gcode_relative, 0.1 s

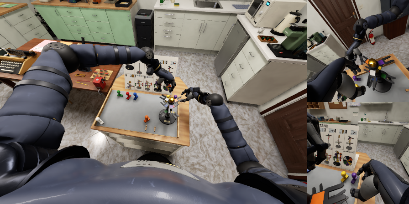R 542 -129 154, 5 57 -82, 100 -8 0, 26, tips 15 19 124, 15 75 126, 6 44 74, -10 40 66, -21 39 60. L 517 -8 243, -19 -3 -98, -15 99 0, 42, tips 15 -18 124, 24 -75 125, 7 -75 125, -10 -40 66, -22 -40 59. Base. Head 8 57. Camera 119 9 715, 54 8 -84, 14 -99 0

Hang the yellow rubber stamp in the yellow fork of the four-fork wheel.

T1 G91 G1 X12.2 Y15.9 Z-4.3 A-0.7 B-0.1 C3.1 S25.4
T2 G91 G1 X2.0 Y7.6 Z-0.5 A-0.2 B1.5 C4.0 S42.1
